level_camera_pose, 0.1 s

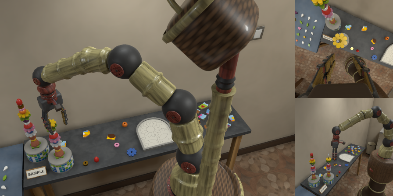R -422 964 962, -1 100 2, 75 -1 66, 64. Base. Camera 2047, -1 64 77, 100 1 0
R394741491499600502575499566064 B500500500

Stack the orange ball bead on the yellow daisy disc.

R405746493500600501573499568046
